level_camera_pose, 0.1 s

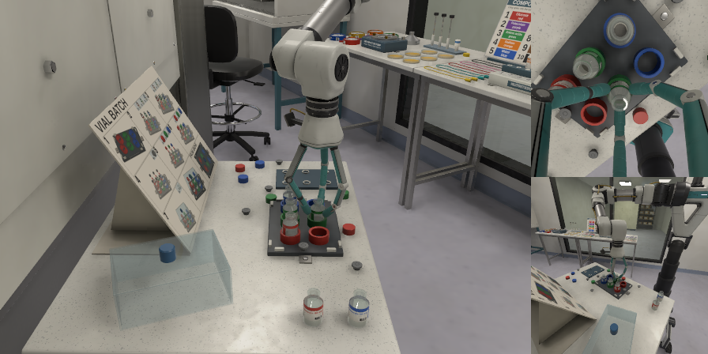R 101 486 833, 0 100 0, 97 0 23, 28, tips 0 -20 199, 17 11 200, -17 10 199. Base. Camera 536, -1 45 90, 100 1 0
R525622458500600500597500523028t500500500i500500500m500500500 B500500500

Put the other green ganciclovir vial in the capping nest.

R525621458500600500597500523032t500497500i502501500m498501500
